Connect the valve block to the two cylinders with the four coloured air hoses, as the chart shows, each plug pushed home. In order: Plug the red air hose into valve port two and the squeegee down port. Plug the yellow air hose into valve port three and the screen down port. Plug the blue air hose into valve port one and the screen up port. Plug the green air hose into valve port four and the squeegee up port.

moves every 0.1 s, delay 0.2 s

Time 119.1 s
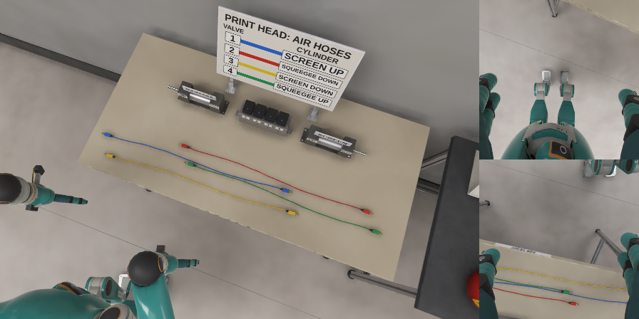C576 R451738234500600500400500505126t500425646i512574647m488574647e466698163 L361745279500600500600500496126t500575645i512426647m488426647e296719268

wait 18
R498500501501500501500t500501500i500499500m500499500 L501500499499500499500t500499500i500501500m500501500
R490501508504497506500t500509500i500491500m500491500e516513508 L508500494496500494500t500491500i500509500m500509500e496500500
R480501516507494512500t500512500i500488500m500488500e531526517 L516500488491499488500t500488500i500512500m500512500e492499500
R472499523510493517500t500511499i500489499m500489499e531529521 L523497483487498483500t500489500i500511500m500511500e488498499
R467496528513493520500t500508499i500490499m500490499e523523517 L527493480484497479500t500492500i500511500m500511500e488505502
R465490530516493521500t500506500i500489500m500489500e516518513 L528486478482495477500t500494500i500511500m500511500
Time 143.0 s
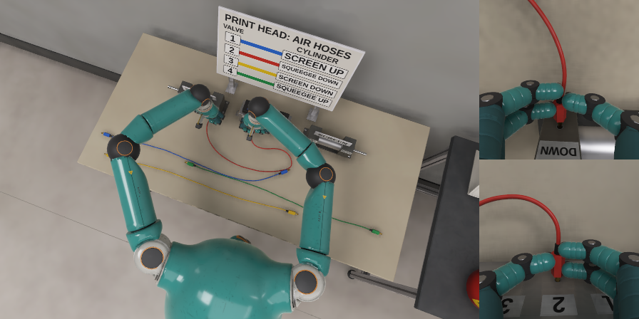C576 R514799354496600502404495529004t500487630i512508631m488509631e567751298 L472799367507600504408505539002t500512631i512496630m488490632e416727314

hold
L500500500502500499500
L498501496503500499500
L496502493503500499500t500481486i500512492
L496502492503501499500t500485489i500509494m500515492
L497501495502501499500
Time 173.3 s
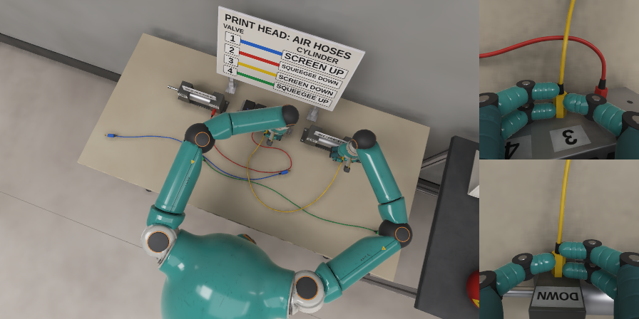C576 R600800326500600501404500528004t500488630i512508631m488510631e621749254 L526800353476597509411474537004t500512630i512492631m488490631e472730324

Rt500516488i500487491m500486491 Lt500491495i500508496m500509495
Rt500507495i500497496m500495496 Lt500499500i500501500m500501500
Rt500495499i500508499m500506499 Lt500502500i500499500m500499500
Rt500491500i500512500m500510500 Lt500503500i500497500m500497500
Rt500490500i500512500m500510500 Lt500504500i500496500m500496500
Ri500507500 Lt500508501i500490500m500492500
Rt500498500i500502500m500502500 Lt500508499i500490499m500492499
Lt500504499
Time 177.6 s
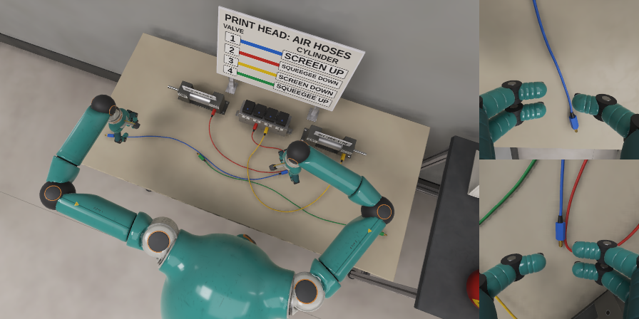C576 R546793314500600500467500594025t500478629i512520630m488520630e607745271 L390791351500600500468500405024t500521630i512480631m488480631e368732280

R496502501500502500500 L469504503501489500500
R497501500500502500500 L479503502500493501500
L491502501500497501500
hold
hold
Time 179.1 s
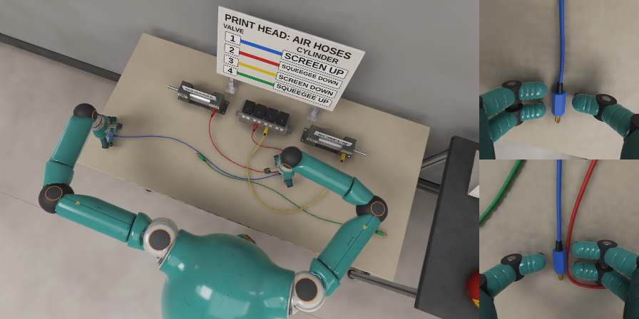C576 R543807313500600500470500595024t500478629i512520630m488520630e606753272 L371808351500600500493500400024t500521630i512480631m488480631e367733279

hold
R500501500t500506500i500495500m500495500 Lt500495500i500505500m500505500
hold
R500500500t500505500i500495500m500495500 Lt500495500i500505500m500505500
Rt500503500i500495500m500495500 Lt500497500i500505500m500505500
Rt500502500i500495500m500495500 Lt500497500i500505500m500505500
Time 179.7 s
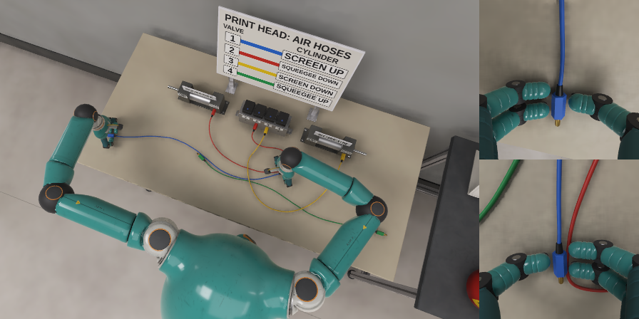C576 R543808313500600500470500595016t500483629i512516630m488516630e606753272 L371809351500600500493500400016t500517630i512484631m488484631e367733279

Rt500503500i500495500m500495500 Lt500497500i500505500m500505500
Rt500503500i500495500m500495500 Lt500501500i500505500m500501500
Rt500501500i500495500m500495500 Lt500500499i500500499
Rt500498500i500495500m500501500 Lt500493496i500505497m500506497
Rt500504498i500497499m500497498 Lt500486491i500509494m500511494
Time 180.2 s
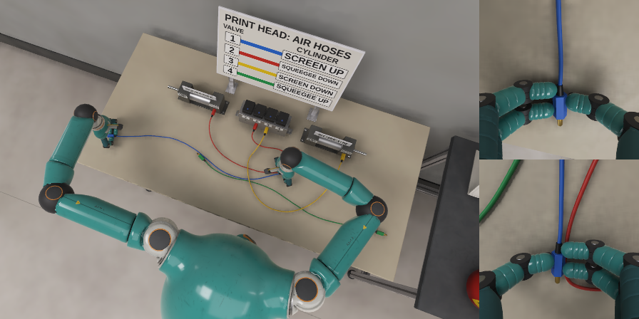C576 R543808313500600500470500595006t500486630i512510631m488510631e606753272 L371809351500600500493500400010t500516630i512490631m488488631e367733279

Ri500498498m500497498 Lt500483488i500513492m500515491
Lt500485490m500514492
Rt500505497i500498498m500496498 Lt500484490i500513493
Rt500505497i500497498 Lt500484489i500513492m500514492
Rt500506497m500495498 Li500514492m500515492
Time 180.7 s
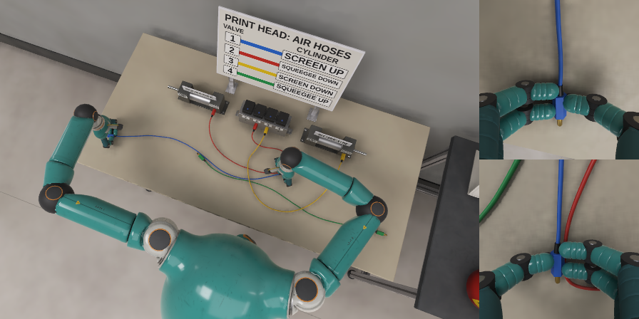C576 R543808313500600500470500595005t500486630i512508630m488510631e606753272 L371809351500600500493500400005t500512628i512492630m488490630e367733279

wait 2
Rt500507496i500495498m500494497
Rt500508496m500493497
Rt500508495i500494497
Rt500509495m500492496
Ri500493496
R500498500t500510494m500491496 L500498500
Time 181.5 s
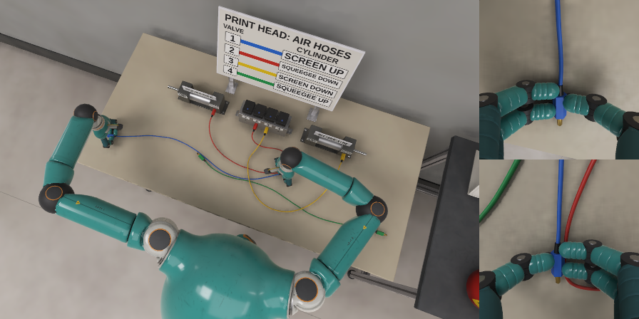C576 R543808313500600500470500595005t500487630i512508631m488510631e606753272 L371809351500600500493500400004t500512629i512492630m488490630e367733279

R500492500 L500493500
R498485500t500511493i500492495m500490495 L502486500t500483488i500514491m500515491
R495480499 L505480499
R493478498t500512492i500491495m500490494 L507478500e498503497
R492479497m500489494 L508478500
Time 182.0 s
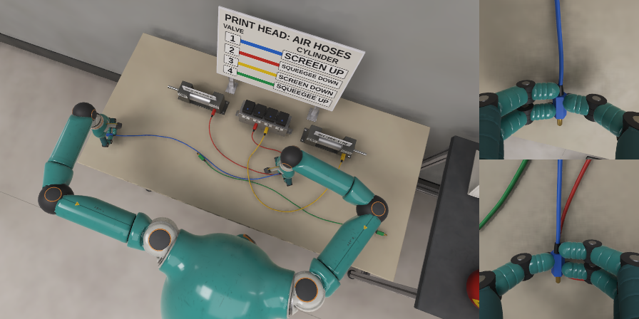C576 R542803313500600500470500595005t500487630i512508631m488510631e605751272 L371804351500600500493500400004t500512629i512492630m488490630e367733278

R493484498t500513492 L507484500
Rt500513491i500490494 L503494499
R499499500 L501499500
Rt500514491m500488493
hold
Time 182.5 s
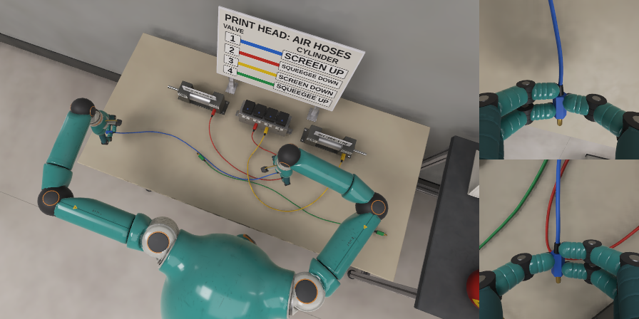C576 R539795312500600500470500595005t500487630i512508631m488510631e603746273 L374797351500600500493500400004t500512629i512492630m488490630e366734277

R501499501500499500500t500515490i500489493m500487492 L508498501500503499500
R502498502500497500500 L521496502501510498500
R504497502500495500500t500516489i500488492m500486492 L534494504502517498500
R505496502500493500500 L543493505502521498500
R505495503500493500500 L548492505502524497500
R505495504500493500500t500517488i500487492m500485491 L550491505502525496500
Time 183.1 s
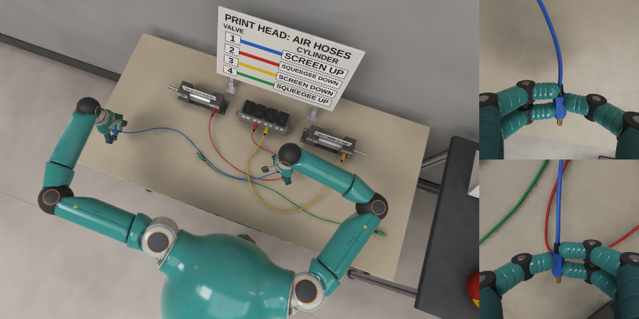C576 R540795313500600500466500594004t500487630i512508631m488510631e604746273 L383795352502600501478502402004t500512629i512492630m488490630e367733278

R508494504500490500500 L550491505502526496500
R511492506500486500500t500518487i500486491m500484490e504493496 L552492505502526496500
R513491507501484500500 L553493504502526496500
R513492507501483500500 L554494503502526496500
R514493508500483499500 L555496501502525496500
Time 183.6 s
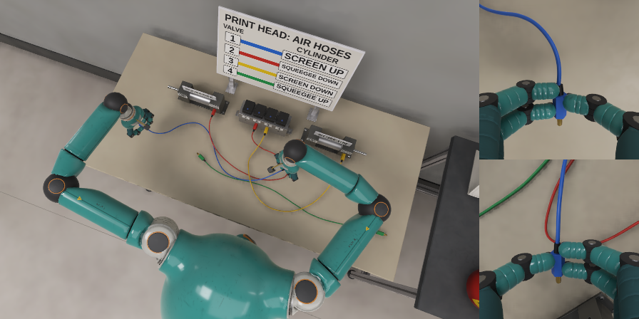C576 R544791315500600500449500586004t500487630i512508631m488510631e605744272 L411790355509600503436508424004t500512629i512492630m488490630e372730287

R514495508500483499500 L557497499502525496500
R514497507500484500500 L558498497502525496500e524488525
R514500506500484500500 L559500495503525496500e526487524
R513502506500486500500 L559502494503524497500e528492525
R511503505500489499500 L559505492502523497500e530496526
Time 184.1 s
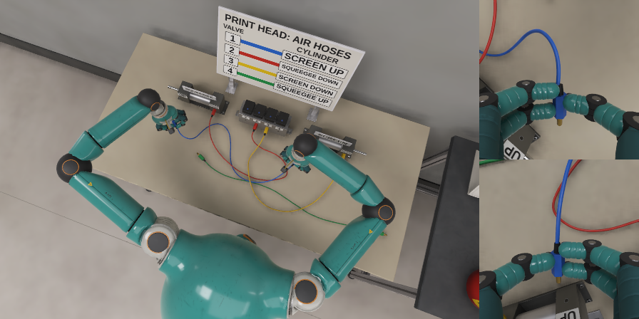C576 R552788319500600501424500565004t500487630i512508631m488510631e607743270 L442788355517599500408516464004t500512629i512492630m488490630e382725301

R508502503500492499500 L559504491502523496500e533495525
R505502502500495500500 L559505490502522496500
L556505490502521497500
R502501501500498500500 L553506491501520497500
R506503503501494500500 L546506493501517497500
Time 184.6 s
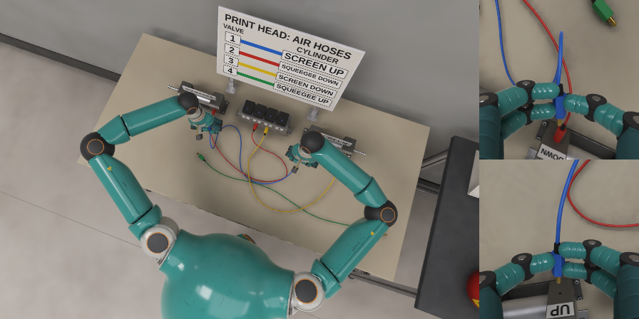C576 R557789322501600501413500549004t500487630i512508631m488510631e609744268 L476790351522597496403522508004t500512629i512492630m488490630e400722315

R513509507501489500500 L536507496501513497500e529501512
R516514512500487500500 L527509503501509498500
R514518516500490500500 L518513510501505499500
R510518517500494500500 L512515513
R506515514 L507514513
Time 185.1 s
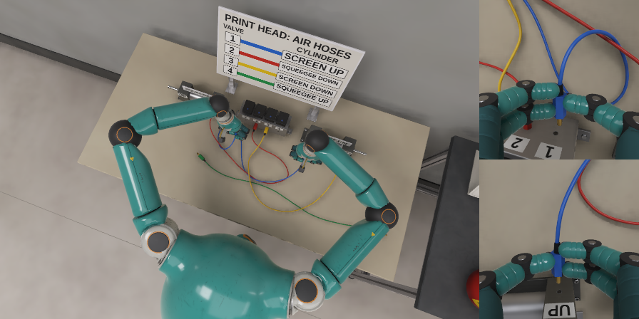C576 R562793325501600502407500536004t500487630i512508631m488510631e610746267 L499794349524597491410525536004t500512629i512492630m488490630e418724324

R504509509 L503509509
L501504504
hold
R499500500
hold
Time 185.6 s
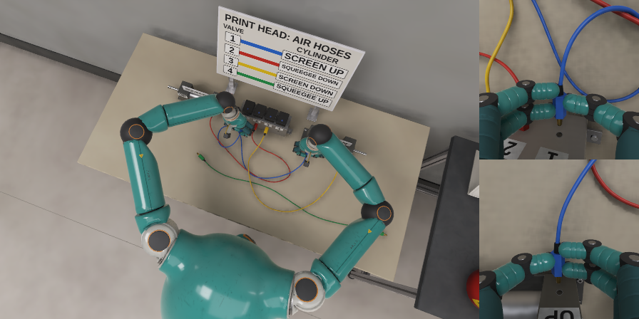C576 R566799331500600502405500531004t500487630i512508631m488510631e609750269 L502800354524597491411526538004t500512629i512492630m488490630e424728327

hold
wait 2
R502500503 L501500503500501500500
R503499507499501500500 L502500507
R503499508 L503501509
R503500508 L503501508
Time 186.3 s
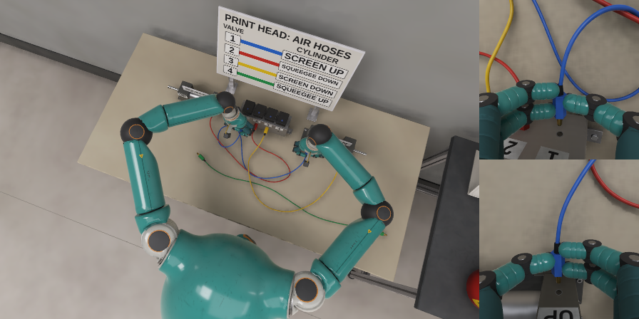C576 R566799332500600502405500531004t500487630i512508631m488510631e608750269 L503800355524597491411526538004t500512629i512492630m488490630e424728327

R503500508 L503500507
R502500507 L503500506
L501500504
hold
hold
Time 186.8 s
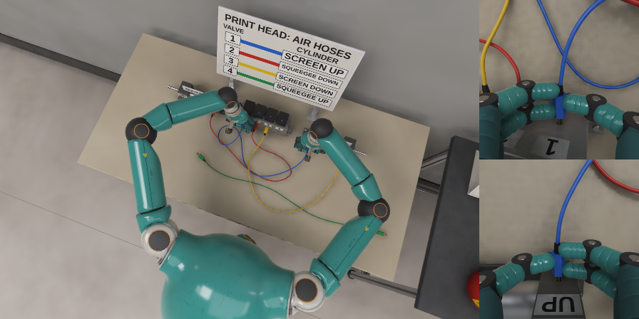C576 R567799336500600501405500532004t500487630i512508631m488510631e606750271 L504800359524597490411526539004t500512629i512492630m488490630e427729328

R502500503 L501500503
R502500505 L502500505
R503500506 L502500506
R503500506499500501500 L502500506
R503500507 L503499507
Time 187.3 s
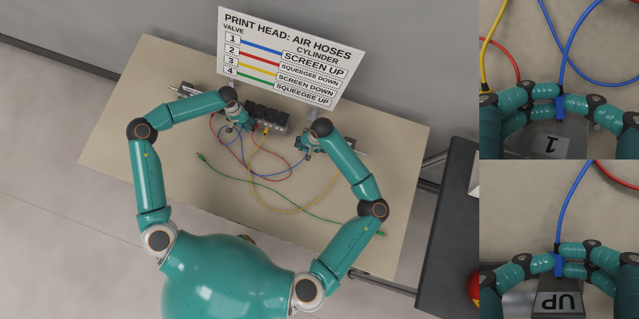C576 R567799336500600501405500532004t500487630i512508631m488510631e605750272 L504800360524597490411526539004t500512629i512492630m488490630e428730328

R504500509 L504500508
R504500509 L504500509
R504500508t500518486i500485489 L504500510
R504500507
hold
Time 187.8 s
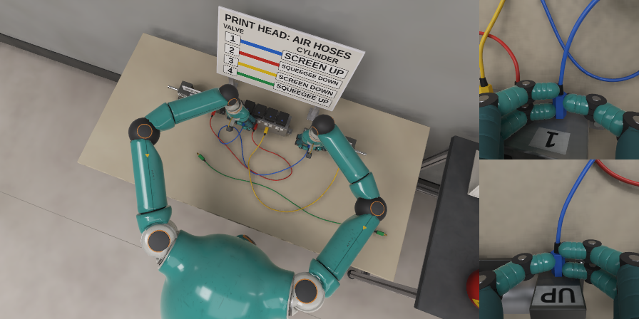C576 R568799338499600499405500532004t500488630i512508631m488510631e604750273 L505800361524597490411526539004t500512629i512492630m488490630e429730329

hold
R503500506i500486490 L502500506
R503500504 L501500504
R502500503500501500500 L501500503
R502500502 L501500502
R501500500 L500500501
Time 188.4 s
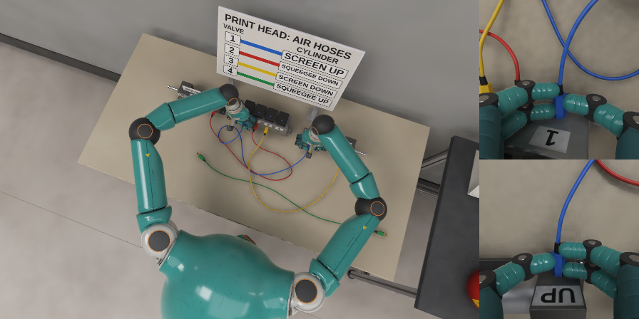C576 R568799338500600499405500532004t500488630i512508631m488510631e604750273 L505800361524597490411526539004t500512629i512492631m488490630e429730329

R501500499 L500500500
L500500499e498496498
R500500499e501496499
L500500499500500500500
hold
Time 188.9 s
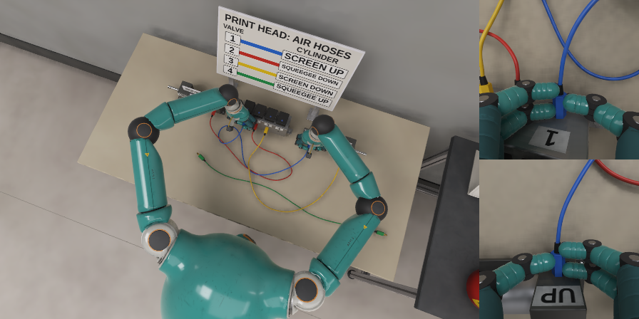C576 R568799338500600499405500532004t500488630i512508631m488510631e605750273 L505800361524597491411526538004t500512629i512492630m488490630e429730328

Rt500514490i500489493m500487493
Rt500505497i500496498m500495498 Lt500488492i500508494m500510494
Rt500499500i500501500m500501500 Lt500500498i500497498m500499498
Rt500498500i500502500m500502500 Lt500508500i500489500m500491500
Rt500496500i500504500m500503500 Lt500509501i500488501m500490501
Rt500495500i500505500m500504500 L500500500t500509501m500491501
Rt500492500i500510500m500510500 Lt500504501m500496501
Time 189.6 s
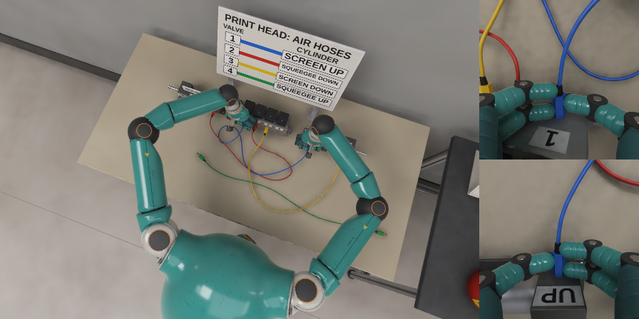C576 R568799338500600499405500532006t500486630i512509631m488511631e605749273 L505800361524597491411526538009t500514628i512489629m488488629e429729328

Rt500495499m500508499 Lt500501500i500499500m500499500
Rm500505499 Lt500499500
hold
hold
hold
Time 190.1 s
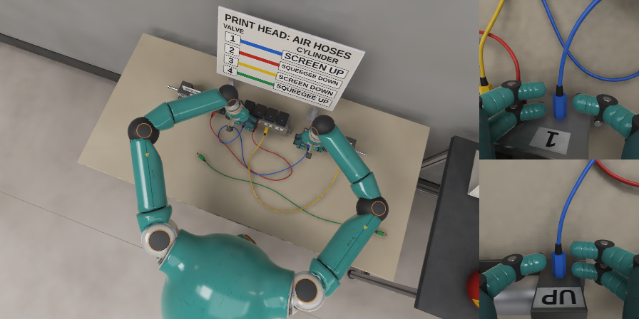C576 R568799337500600499405500532023t500479629i512519631m488520631e605749273 L505800361524597491411526538025t500522629i512480631m488480631e428729328

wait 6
R500498500 L499498500
R500491498 L497491499
R501483494500501500500 L494483496500499501500
R504478486500503500500 L490478490501496505500
R508476476500506500500 L486475483503494509500
R514476465500510500500 L484475477503491511500e494473489
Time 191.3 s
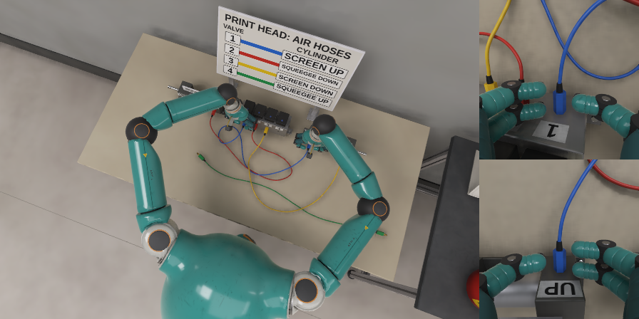C576 R568795336500600499406500533024t500478629i512520631m488520631e605747272 L504796360524597491411525538024t500521629i512480631m488480631e427728327

R519477457500514500500 L482477474503488512500
R526483454500518500500 L479483474502484512500
R531490453499521500500 L476489476501481509500
R534495454499524500500 L478495481501481505500
R536500456499525500500 L480500486500482503500
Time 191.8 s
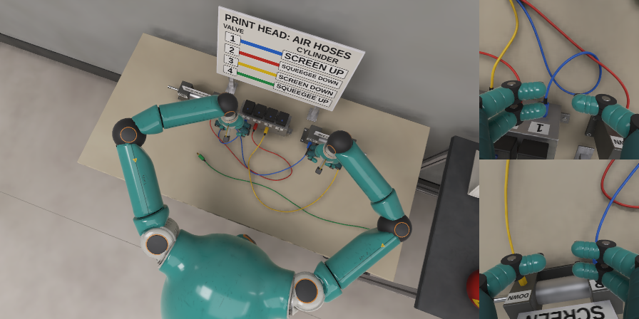C576 R577783317500600501415500553024t500478629i512520631m488520631e618741256 L494784348505600499402505519024t500521629i512480631m488480631e422715322

R537504458499526500500 L480503488499482501500e483497492
R537506460500526500500 L479505488499481500500e481496490
R536508460500525500500 L478507488500480500500e480500491
R536509460499525500500 L478509488500480500500e478503491
R536510461499526500500 L478511487499479500500
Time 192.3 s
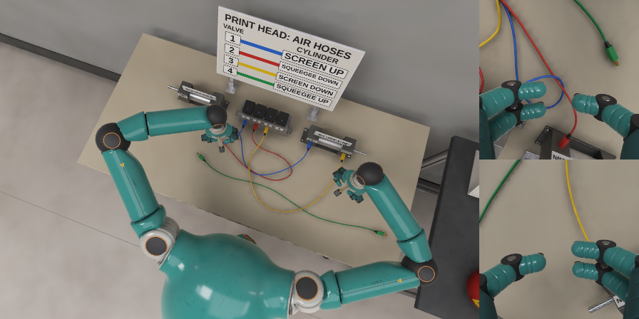C576 R598783293500600501449499586024t500478629i512520631m488520631e630737226 L482784339501600500401501483024t500521629i512480631m488480631e412712316

R535511461500525500500 L478512487499479500500
R533511462500524500500 L479513488500480500500
R532511465500523500500 L481512489500482501500
R529511469500521500500 L485510492500485501500
R525510473500518500500 L489508494500489500500
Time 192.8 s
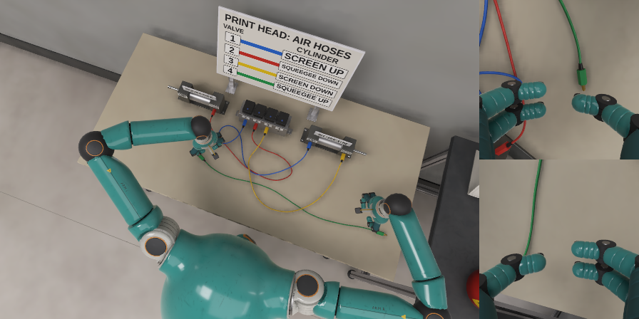C576 R617789271500600500495500600024t500478629i512520631m488520631e628728197 L470790332501600500416501446024t500521629i512480631m488480631e400715311

R521508478500515500500e491494482 L491506495499492500500
R517506482500512500500 L493504496499494500500
R510503490500507500500 L497502498500496500500
L499501500
hold
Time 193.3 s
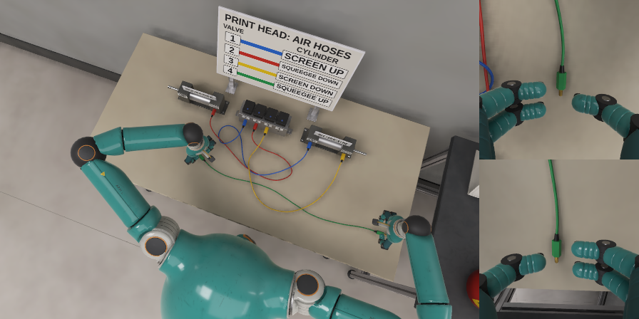C576 R631794258500600501528499596024t500478629i512520631m488520631e622722184 L464794329500600500429500430024t500521629i512480631m488480631e394717308

hold
hold
hold
R501512500500501500500 L501512499e504499503
R502523500 L501524498
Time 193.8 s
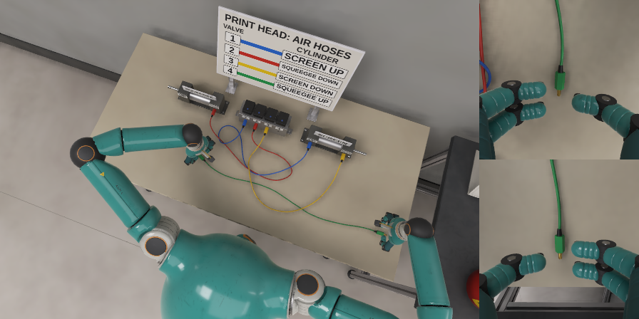C576 R631794257500600501530500596024t500478629i512520631m488520631e621722183 L463794329500600500430500429024t500521629i512480631m488480631e394718308

R502526500499501500500 L500527498
R501524500 L500525499
R500519499 L500519500500501500500
R500513499 L500513500
R500507500 L500507500
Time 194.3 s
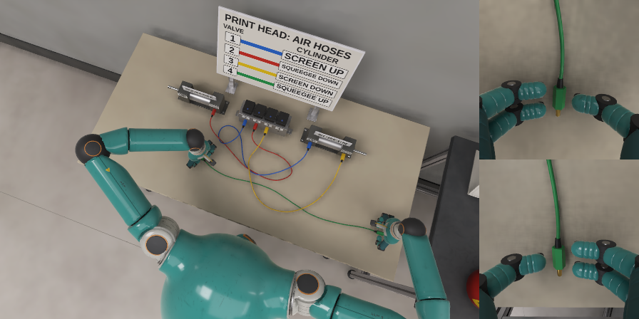C576 R632806257500600499531501595024t500479629i512520631m488520631e623723186 L464806328500600500429500429024t500521629i512480631m488480631e396720311

hold
R500500500
hold
Rt500505500i500495499m500496500 Lt500496500i500504500m500504500
Rt500506500m500495500 Lt500495500i500505500m500505500
Ri500495500m500495500 Li500505500m500505500
Rt500503500i500495500m500495500 Lt500497500i500505500m500505500
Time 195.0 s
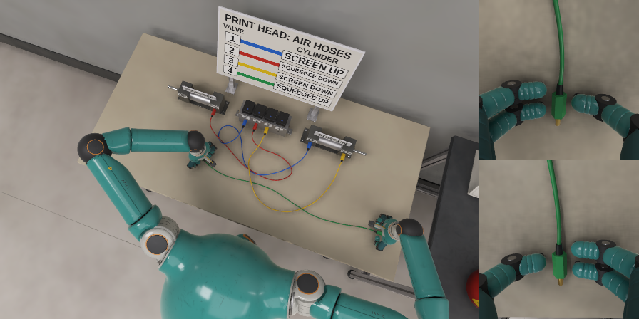C576 R632809257500600500531500595022t500480629i512519631m488520630e623724187 L464809328500600500429500430023t500520629i512481631m488480631e397721312

Rt500502500i500495500m500495500 Lt500498500i500505500m500505500
Rt500503500i500495500m500495500 Lt500497500i500505500m500505500
Rt500503500i500495500m500495500 Lt500497500i500505500m500505500
Rt500499500i500499500m500499500 Lt500501500i500505500m500500499
R500500500500501500500t500506496i500495497m500495497 Lt500497498i500503498m500503498
